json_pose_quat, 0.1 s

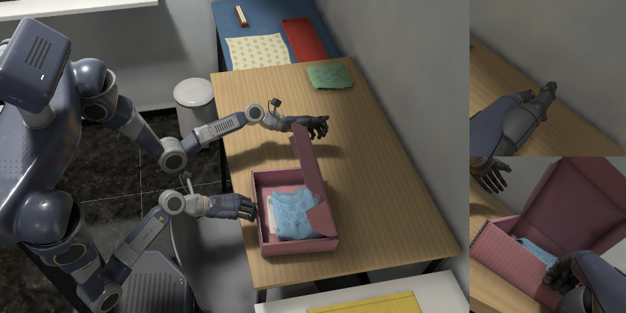R 476 22 903, 50 4 -87, 86 6 50, 44, tips 15 17 124, 21 76 125, 4 77 125, -12 77 122, -27 79 109. L 739 251 966, 62 -71 -32, -74 -67 3, 0, tips 64 -95 80, 23 -81 105, 4 -84 111, -13 -78 105, -31 -68 91. Base. Camera 445 -641 1996, 1 63 -78, 100 -3 -1
{"right": {"position": [0.476, 0.022, 0.903], "rotation": [0.174, 0.657, 0.708, 0.192], "gripper": 0.044, "thumb": [0.015, 0.017, 0.124], "index": [0.021, 0.076, 0.125], "middle": [0.004, 0.077, 0.125], "ring": [-0.012, 0.077, 0.122], "little": [-0.027, 0.079, 0.109]}, "left": {"position": [0.739, 0.251, 0.966], "rotation": [0.250, 0.746, -0.323, 0.526], "gripper": 0.000, "thumb": [0.064, -0.095, 0.080], "index": [0.023, -0.081, 0.105], "middle": [0.004, -0.084, 0.111], "ring": [-0.013, -0.078, 0.105], "little": [-0.031, -0.068, 0.091]}, "base": [0.000, 0.000, 0.000]}

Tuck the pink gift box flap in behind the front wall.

{"right": {"position": [0.485, 0.019, 0.904], "rotation": [0.173, 0.652, 0.712, 0.193], "thumb": [0.015, 0.018, 0.124], "index": [0.021, 0.077, 0.125], "middle": [0.004, 0.078, 0.125], "little": [-0.028, 0.079, 0.109]}, "left": {"index": [0.023, -0.080, 0.105], "ring": [-0.014, -0.079, 0.105], "little": [-0.031, -0.069, 0.091]}}
